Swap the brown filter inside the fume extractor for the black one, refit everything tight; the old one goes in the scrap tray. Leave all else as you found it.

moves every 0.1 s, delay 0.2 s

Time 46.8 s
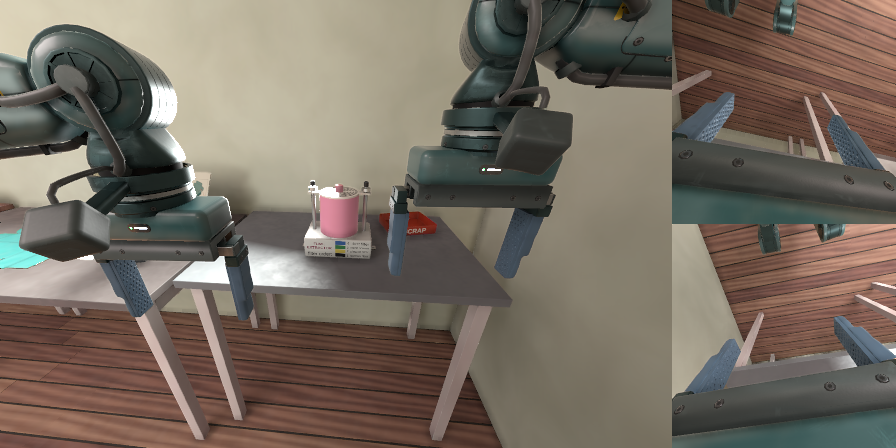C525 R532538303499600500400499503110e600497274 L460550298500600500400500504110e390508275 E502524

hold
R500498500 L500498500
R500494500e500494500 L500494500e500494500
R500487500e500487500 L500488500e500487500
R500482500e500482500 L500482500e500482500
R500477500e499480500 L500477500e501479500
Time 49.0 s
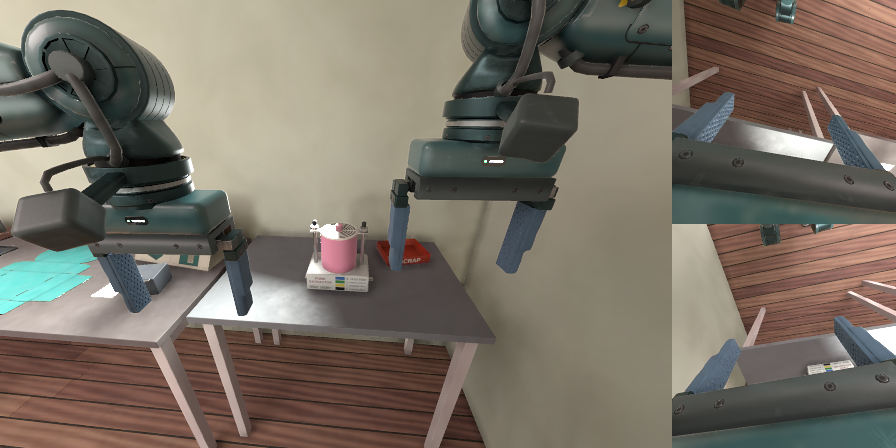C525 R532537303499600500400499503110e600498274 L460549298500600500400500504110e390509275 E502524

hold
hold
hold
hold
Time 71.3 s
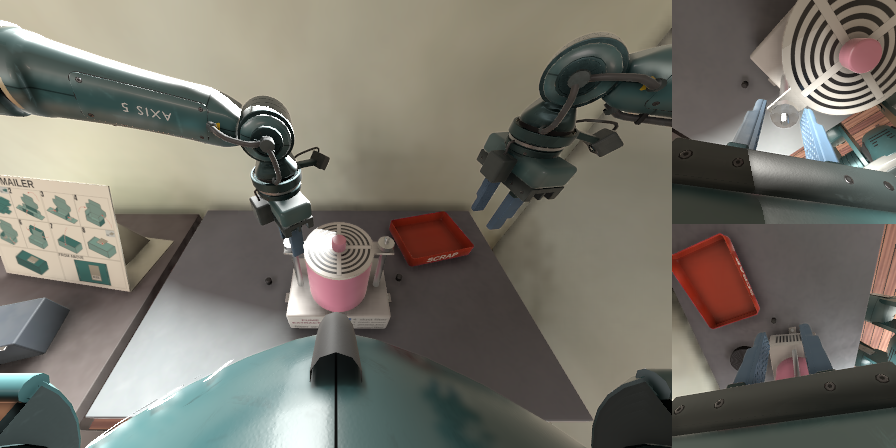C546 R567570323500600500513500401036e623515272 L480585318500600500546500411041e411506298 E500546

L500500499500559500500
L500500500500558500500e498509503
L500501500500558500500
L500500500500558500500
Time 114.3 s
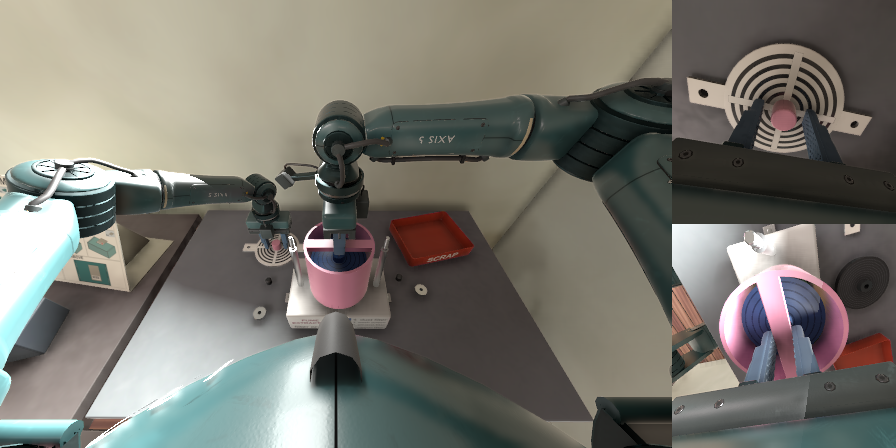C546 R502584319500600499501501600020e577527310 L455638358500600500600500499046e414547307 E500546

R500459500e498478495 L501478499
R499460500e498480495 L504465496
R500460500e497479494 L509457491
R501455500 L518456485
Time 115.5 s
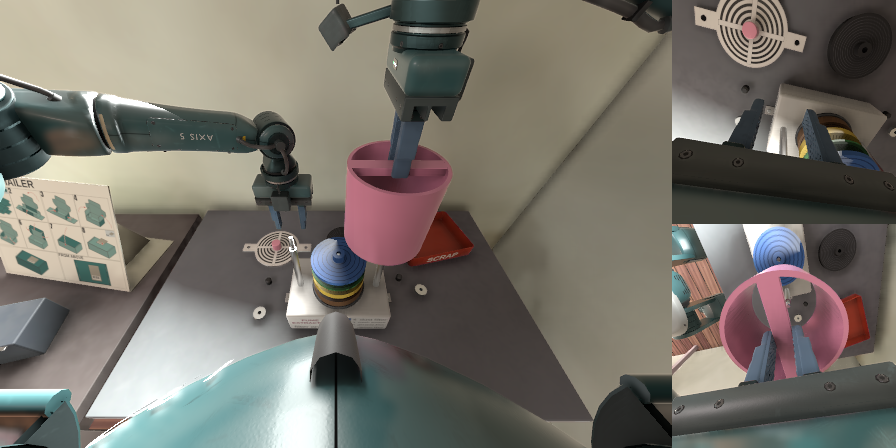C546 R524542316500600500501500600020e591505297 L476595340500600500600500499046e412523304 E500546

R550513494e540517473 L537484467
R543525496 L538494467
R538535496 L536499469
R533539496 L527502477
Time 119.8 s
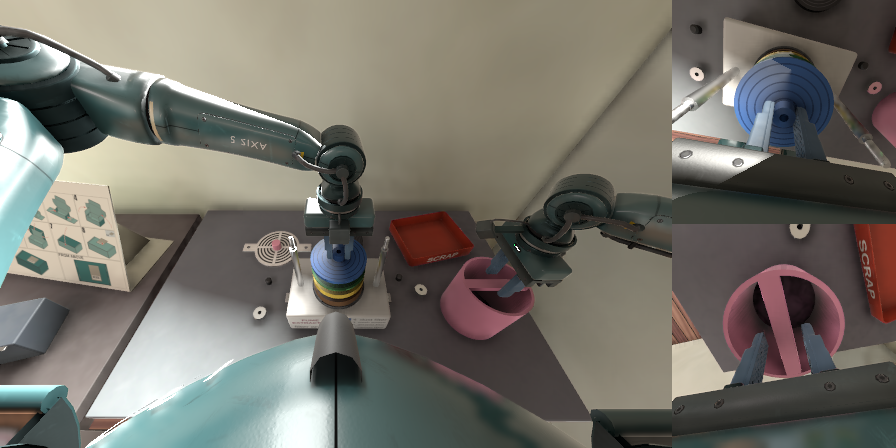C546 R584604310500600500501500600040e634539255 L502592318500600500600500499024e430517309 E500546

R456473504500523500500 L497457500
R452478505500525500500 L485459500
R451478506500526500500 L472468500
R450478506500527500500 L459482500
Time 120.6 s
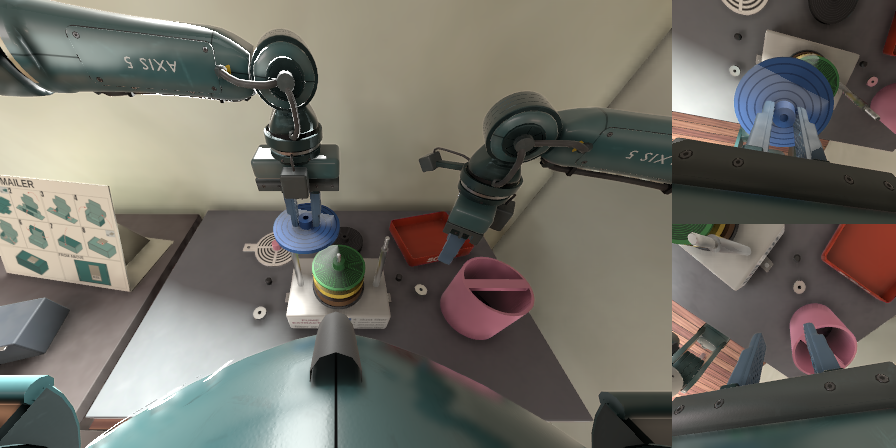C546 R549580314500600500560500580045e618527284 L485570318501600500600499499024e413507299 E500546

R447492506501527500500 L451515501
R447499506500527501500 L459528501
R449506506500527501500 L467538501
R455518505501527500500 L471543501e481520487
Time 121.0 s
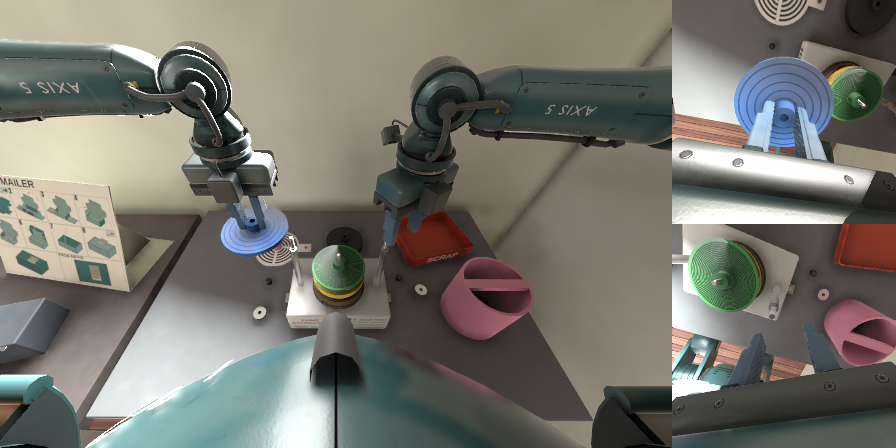C546 R526574316501600500587499549045e599519299 L462573318501600500600499499024e393513289 E500546

R462528504501525500500 L473545501e484519488
R474527503500519501500 L474545501e486520489
R486520502500513501500 L474544501
R494511501 L474544500
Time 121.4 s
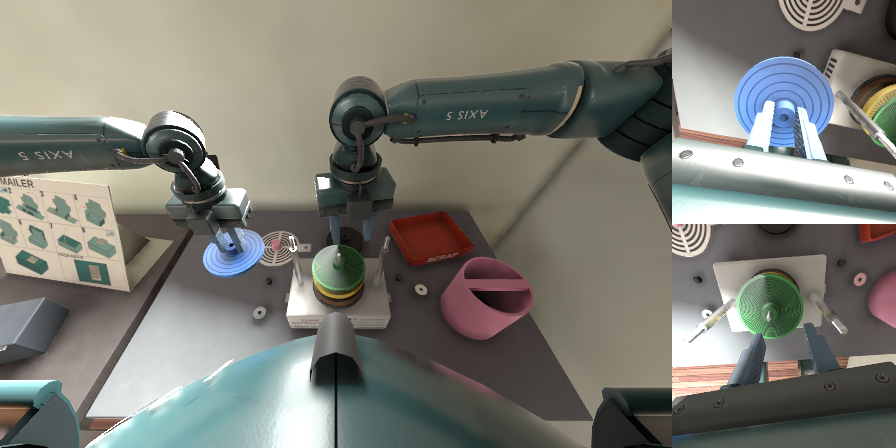C546 R506581318501600500599499511045e580519308 L449592318500600500600500499024e384523283 E500546

R498503500501502500500 L474544500
L475546501
L477545501e497514497
L484543500
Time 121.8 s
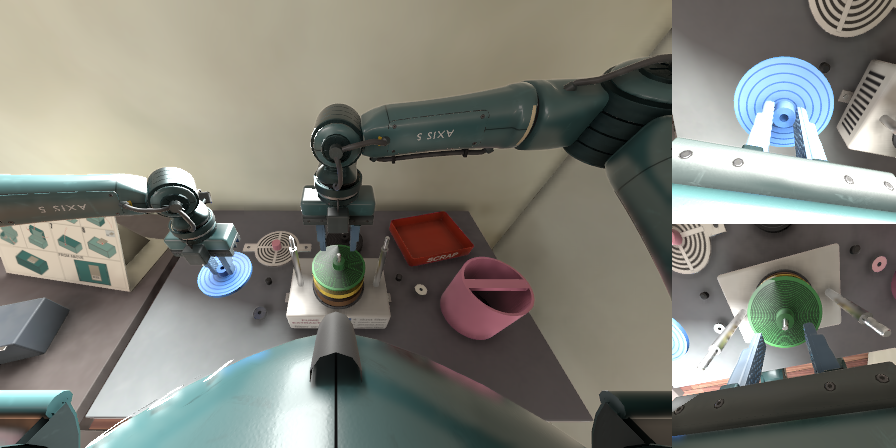C546 R502586319500600500600500499045e575522310 L437612318501600500600499499024e379532278 E500546

R501500500 L491538500
L496528500
L499518501
L500512501
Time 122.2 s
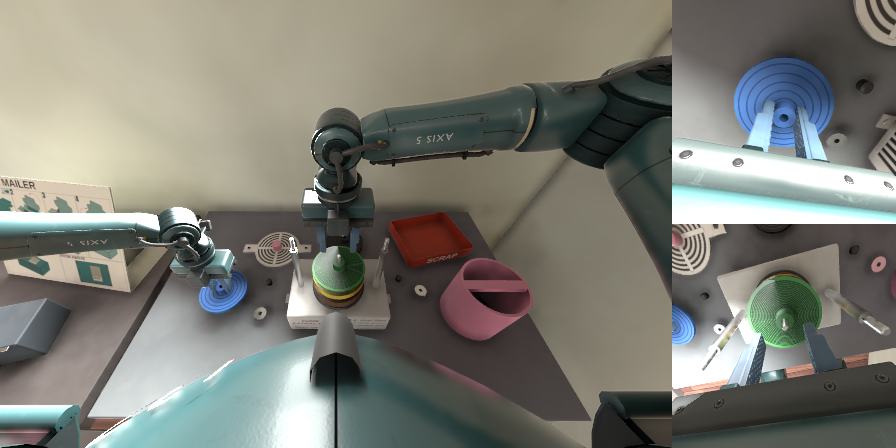C546 R502587319500600500600500499045e576522310 L430632318500600499600500499024e379539278 E500546

L500510500
L501506500
hold
hold
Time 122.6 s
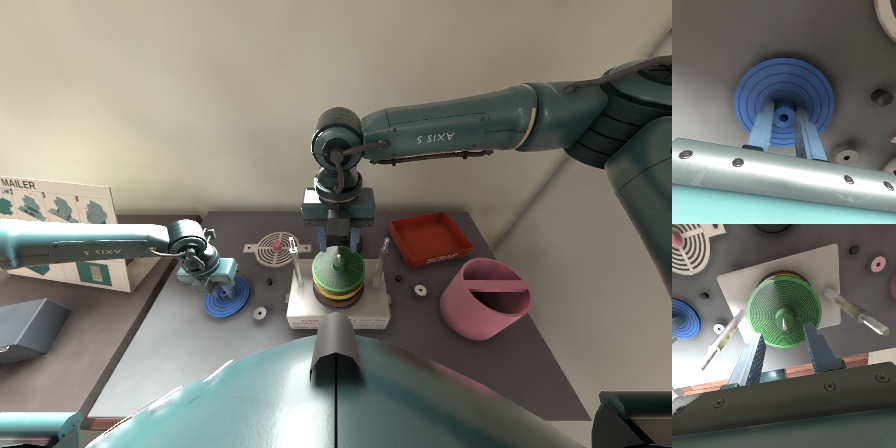C546 R502587319500600500600500499045e576522310 L429638319500600500600500499024e380542280 E500546

hold
R500510500 L500502500500500500521
R500521500 L500500500
R499525500
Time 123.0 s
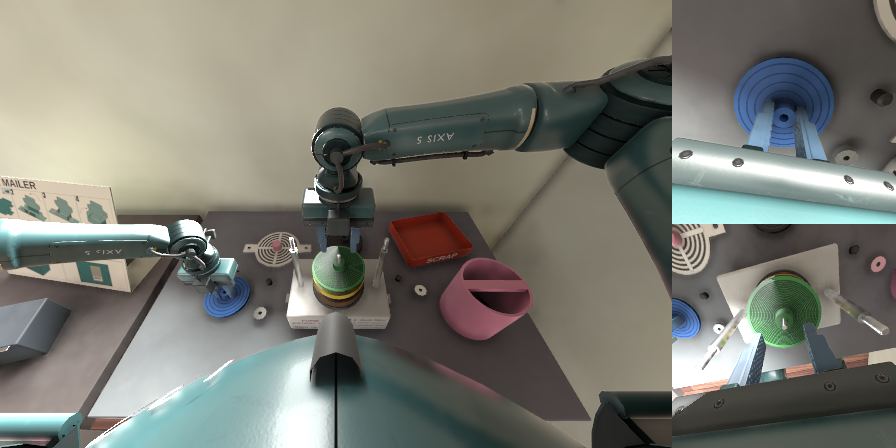C546 R502587319500600500600500499045e576522310 L429638319500600500600500499024e380542280 E500546

R500522500
R500518500
R500513500
R500507500
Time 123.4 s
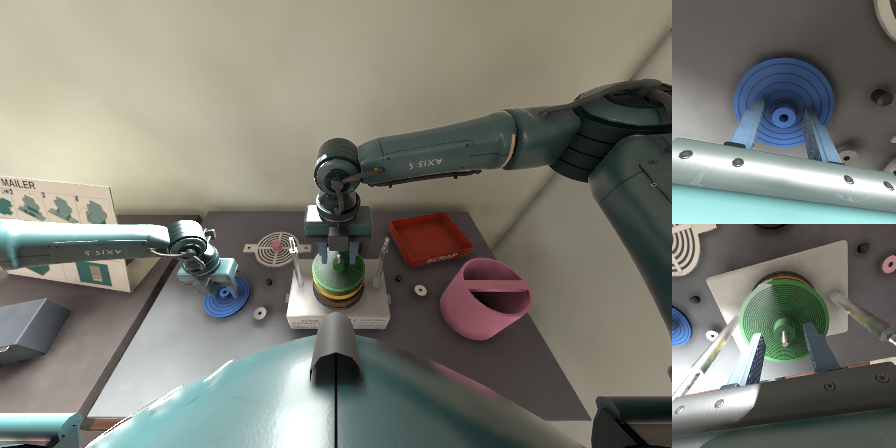C546 R502598319500600500600500499045e575527311 L429638318500600500600500499045e380542280 E500546

R500502500
hold
R500500500500500500460
R500500500500500500460
R500500500500500500460
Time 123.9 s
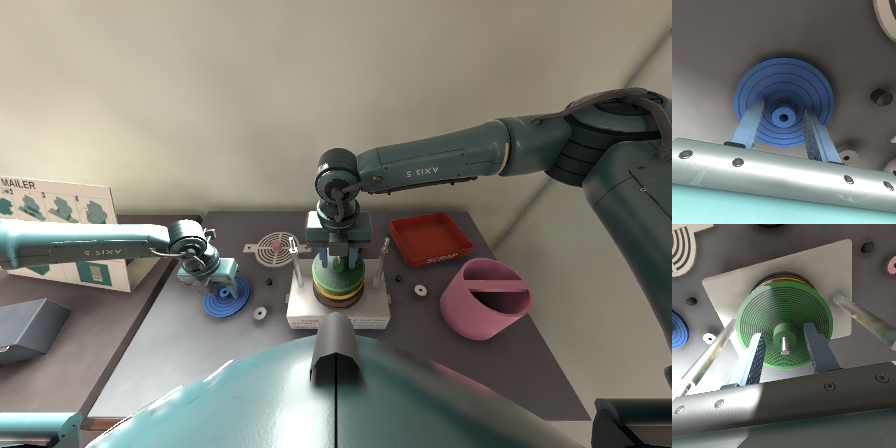C546 R502600319500600500600500499045e575529311 L429638319500600500600500499045e380542280 E500546

R500500500500500500467
hold
hold
hold
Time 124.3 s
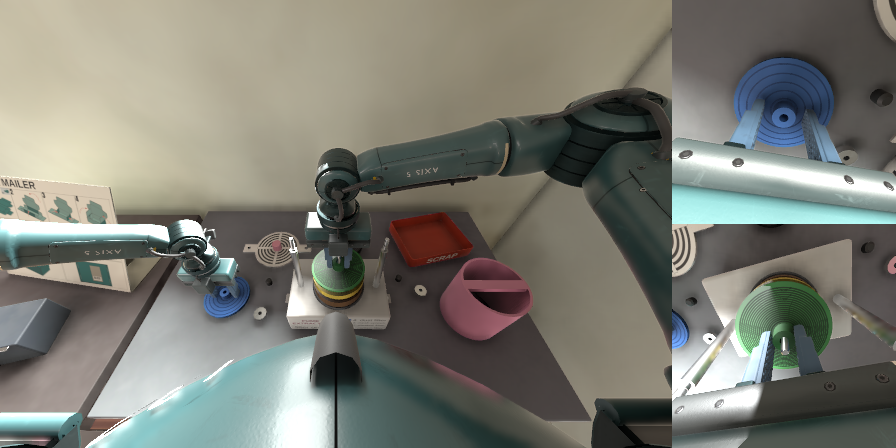C546 R502600319500600500600500499024e575529311 L429638319500600500600500499045e380542280 E500546

hold
R500492500 L500492500
R500483500 L501482500
R500475500 L505468499
R500469500e501494498 L510457499e497482496
R500461500e502478494 L519454500
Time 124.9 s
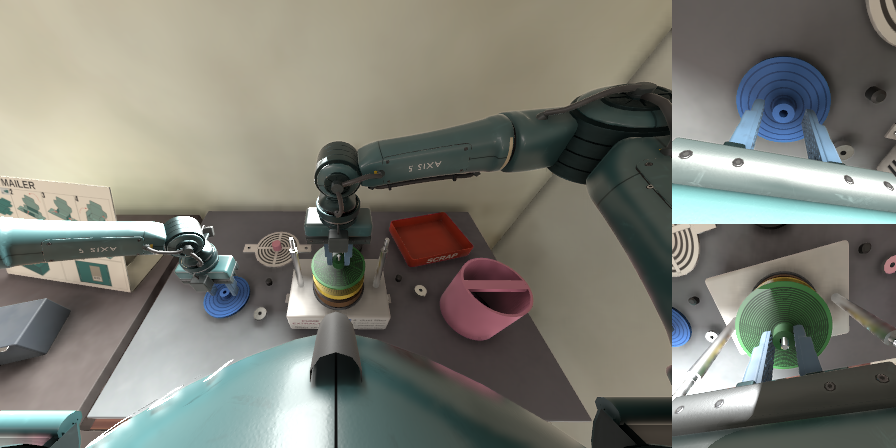C546 R502597319500600500600500499024e575527311 L430634319500600500600500499045e379541278 E500546

R503455499 L527454499
R513458493 L530455499
R525469486 L531456499
R536483481 L532455499e516476515
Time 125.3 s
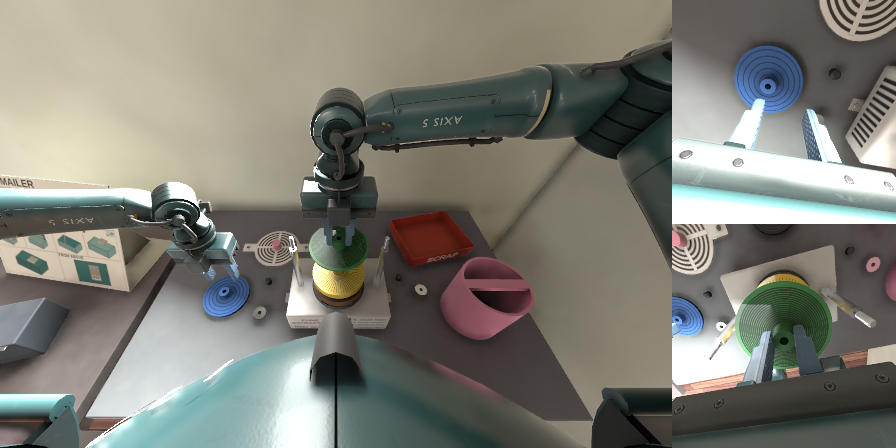C546 R502579318500600501600500499024e577517308 L438613318500600500600500499045e380532278 E500546

R543495477 L532455499
R546501475 L532455500
R545505475 L532456500
R540517478 L535460499
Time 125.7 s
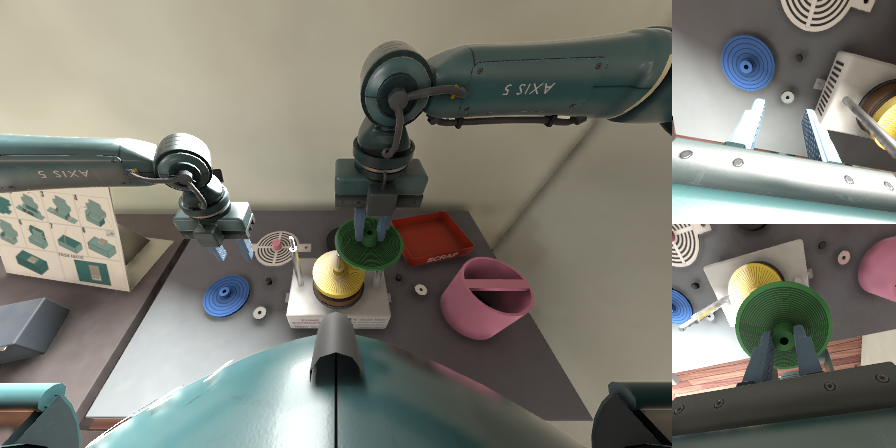C546 R517570311500600501600500499024e592514301 L451594318500600500600500499045e386523285 E500546

R535530481 L540466499
R528540485e527520483 L547479499
R521545489 L552491499
R517547494 L553501500e547490523
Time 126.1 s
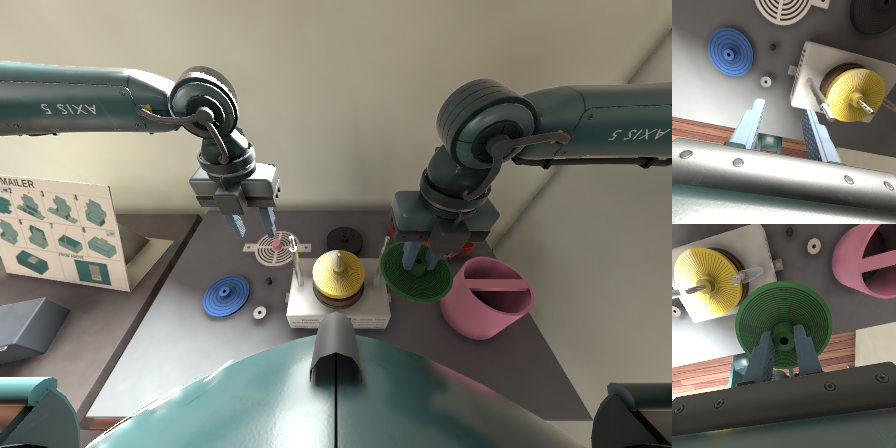C546 R535578301500600500600500499024e609520291 L467576318500600500600500499045e397513292 E500546

R516548498 L552509500
R516548497 L545521500
R515549494 L536531499
R512549490 L524530500
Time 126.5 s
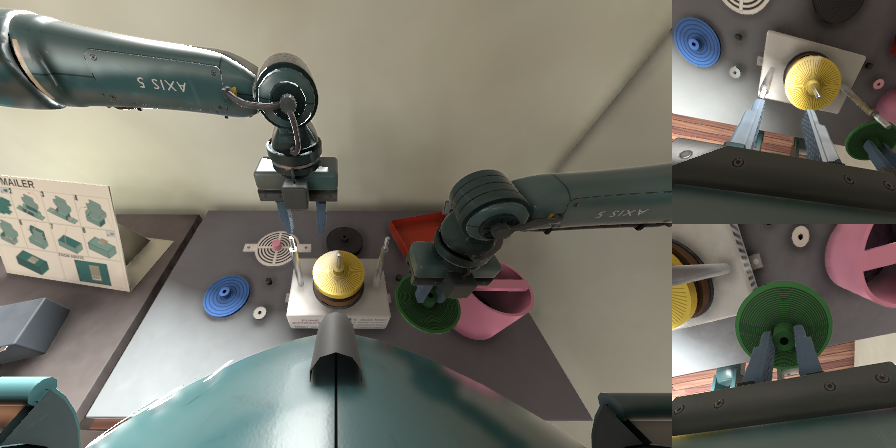C546 R543599298500600500600500499024e616531287 L490575318500600500600500499045e418509302 E500546

R509549487e503523496 L514522500
R504545491500500501500e497520501 L505511500
R501540497e495518504
R500528500
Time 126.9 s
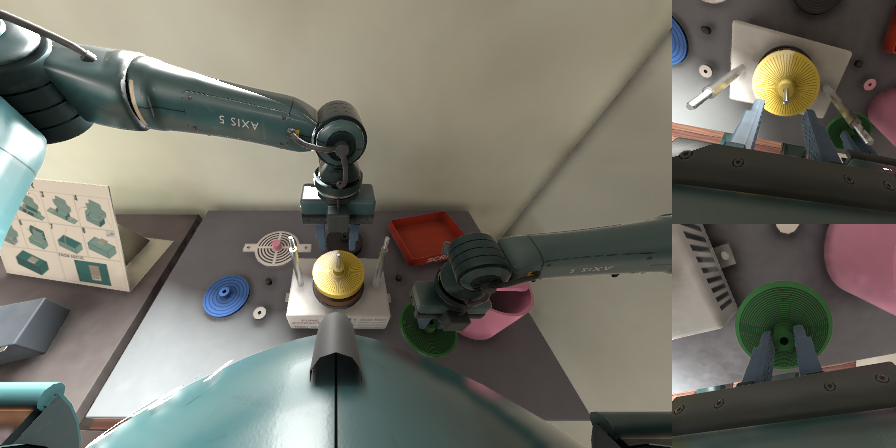C546 R549621294500600500600500499024e619542284 L501587318500600500600500499045e430514308 E500546

R500518500
R500513501 L500500500
R500511500
R500506500
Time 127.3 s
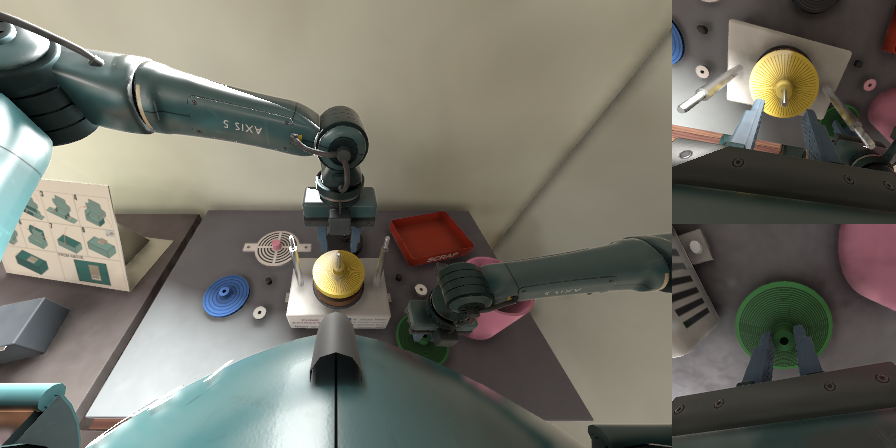C546 R549634293500600500600500499024e617548285 L502587318500600500600500499045e430515308 E500546

hold
hold
R500501500500500500521 L500509500
R500500500 L500519500
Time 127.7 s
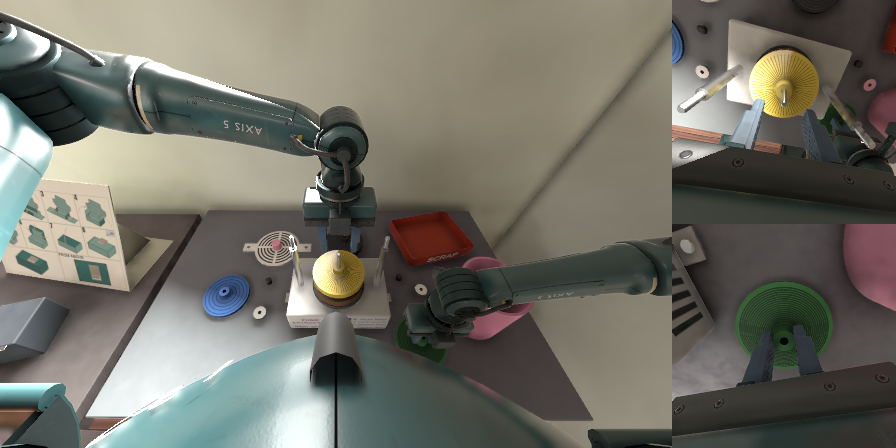C546 R549637293500600500600500499024e617549286 L502587318500600500600500499045e430515308 E500546

L500527500
L500530500
L500527500
L500521500
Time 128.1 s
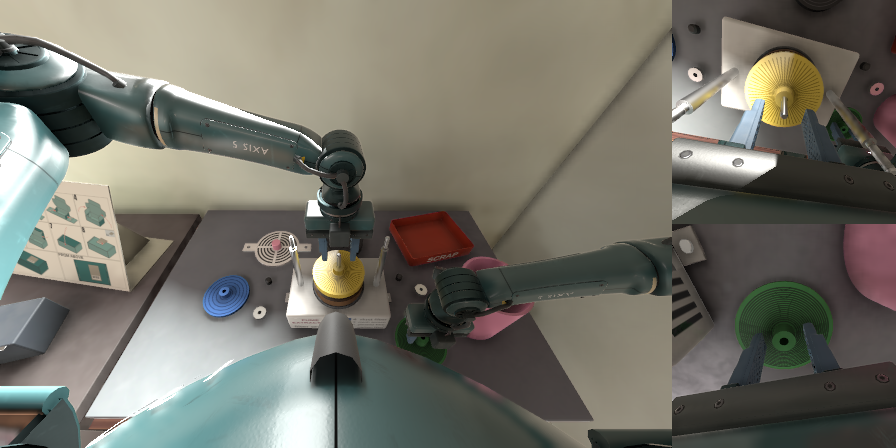C546 R549637293500600500600500499045e617549286 L502596318500600500600500499045e431518309 E500546

L500515500
L500512500
hold
L500502501
